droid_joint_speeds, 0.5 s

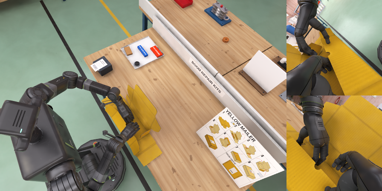R joints -6 11 -30 119 -6 -52 14, 383 -43 860, 32 13 -94, 88 34 34, 51, tips 15 14 124, 21 80 125, 4 80 125, -12 81 122, -28 83 109. L joints 39 36 -64 94 74 -52 -55, 401 74 817, 17 -2 -99, 5 100 -2, 78, tips 15 0 125, 21 -92 126, 4 -93 125, -12 -94 122, -28 -95 107. Torso joints 376. Base. Camera 243 -389 2060, 26 39 -89, 85 -53 1

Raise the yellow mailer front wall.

[0.03, 0.32, -0.10, 0.28, 0.43, -0.11, -0.17, 0.59, -0.001, -0.005, 0.001, 0.000, 0.000, 0.000, 0.000, 0.000, 0.000, 0.000, 0.000, 0.000, 0.000, 0.000, 0.000, -0.01, 0.01, 0.00, 0.03, -0.02, 0.01, 0.02, 0.35, -0.002, 0.002, -0.001, 0.000, -0.002, -0.002, 0.000, 0.000, 0.000, 0.000, 0.000, 0.000, 0.000, 0.000, 0.000, 0.000, 0.000, 0.000, 0.000]
